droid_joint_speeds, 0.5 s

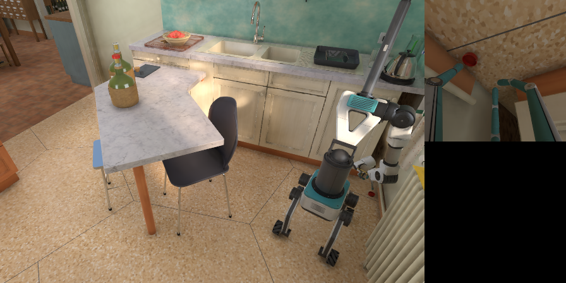R joints 25 12 -31 74 -21 -46 2, 604 -213 109, 45 -15 -88, 66 71 22, 65, tips 0 -92 200, 11 6 200, -10 6 199. Torso joints 29. Base. Camera -1361 -69 1611, 65 47 -60, 58 -81 1

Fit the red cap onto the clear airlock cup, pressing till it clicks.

[0.14, -0.03, 0.01, -0.36, 0.01, 0.28, 0.03, 0.63, 0.000, 0.000, 0.000, 0.000, 0.000, 0.000, 0.000, 0.000, 0.000, 0.000, 0.000, 0.000, 0.000]
